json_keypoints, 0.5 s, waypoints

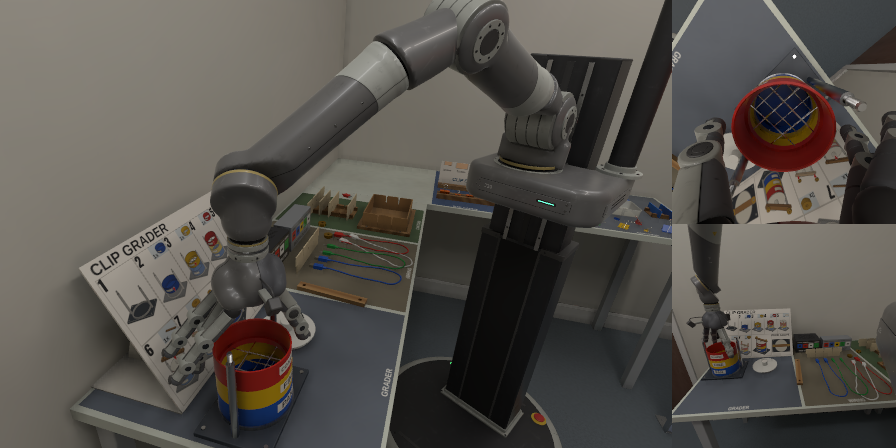R 728 -129 134, 0 0 -100, 97 -25 0, 152, tips 0 -93 176, 30 123 158, 0 90 178, -30 124 157. Base. Camera 1002 323 601, -65 -64 -42, -72 69 5
{"arm": {"points": [728.0, -128.9, 254.1, 644.6, -107.0, 134.1, 811.3, -150.6, 134.0], "thumb": [0.0, -92.5, 176.1], "index": [30.3, 123.3, 157.8], "middle": [0.0, 89.8, 178.2], "ring": [-30.3, 124.2, 157.2]}, "base": [0.0, 0.0, 0.000]}

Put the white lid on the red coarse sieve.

{"arm": {"points": [672.1, -128.6, 295.1, 648.9, -101.3, 160.4, 756.8, -184.2, 199.5], "thumb": [0.0, -74.9, 175.7], "index": [30.3, 124.1, 157.3], "middle": [0.0, 67.4, 178.4], "ring": [-30.3, 125.0, 156.4]}, "base": [0.3, 0.0, 0.001]}
